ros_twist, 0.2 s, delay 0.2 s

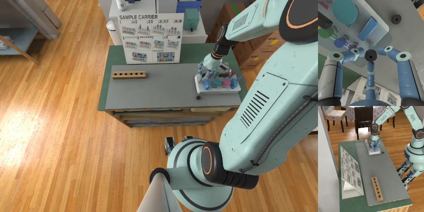R 435 -94 949, 0 0 -100, -17 98 0, 34, tips 0 -25 146, 22 12 147, -21 12 146. Base. Camera 29 207 1493, 36 -2 -93, -4 -100 0

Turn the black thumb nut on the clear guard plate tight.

twist: {linear: {x: 0.000, y: 0.000, z: 0.000}, angular: {x: 0.00, y: 0.01, z: 1.91}}
gripper: {position: 0.024}
thumb: {thumb_x: 0.000, thumb_y: 0.008, thumb_z: -0.004}
index: {index_x: 0.000, index_y: 0.000, index_z: 0.000}
middle: {middle_x: 0.006, middle_y: -0.001, middle_z: -0.004}
cmd_vel: {linear: {x: 0.000, y: 0.000}, angular: {z: 0.00}}
